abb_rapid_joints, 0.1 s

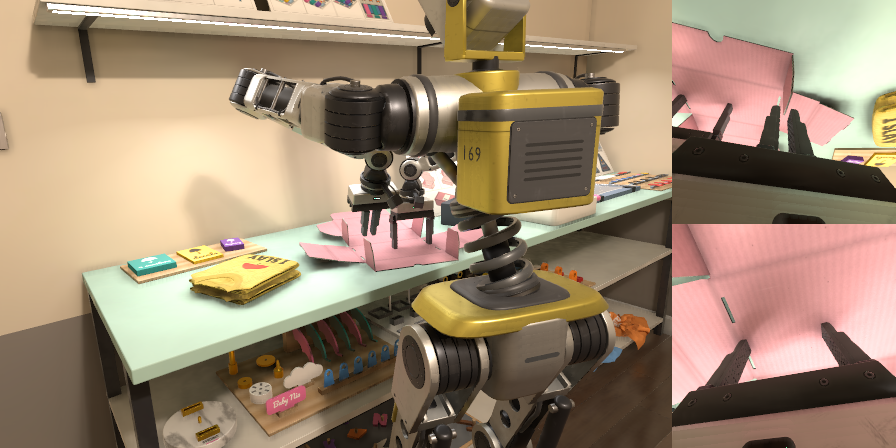R joints 85 18 -112 74 91 -66 56, 499 -86 15, 1 0 -100, -1 100 0, 95. L joints 103 27 -121 126 61 -67 107, 383 84 98, 38 0 -93, 2 100 0, 12. Torso joints 438. Base. Camera -636 446 387, 94 -26 -24, -27 -96 -4
T_ROB_R: MoveAbsJ [84.8,17.8,-111.7,74.1,91.2,-66.1,56.4], vmax, fine, tool0;
T_ROB_R: g_MoveTo 95.5;
T_ROB_L: MoveAbsJ [103.2,26.6,-121.2,126.0,61.0,-67.5,106.6], vmax, fine, tool0;
T_ROB_L: g_MoveTo 12.0;
Set_torso [437.8];
Set_base [0.0,0.0,0.0];

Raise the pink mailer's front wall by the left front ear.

T_ROB_R: MoveAbsJ [83.8,17.4,-112.2,73.4,90.9,-65.4,56.2], vmax, fine, tool0;
T_ROB_L: MoveAbsJ [103.2,26.7,-121.3,125.9,61.1,-67.3,106.3], vmax, fine, tool0;
